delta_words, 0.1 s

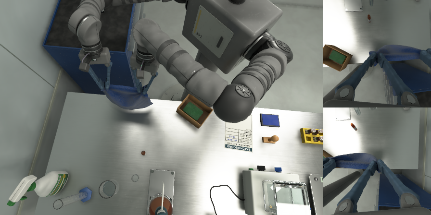R -218 691 334, 3 92 -39, -100 0 -8, 4. L -58 693 316, -12 93 -36, -95 0 32, 4. Camera 935, 3 95 32, 100 -3 0

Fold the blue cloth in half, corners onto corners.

R down 11 near 1 tipaway 0 close 1 L down 11 tipaway 0 close 2
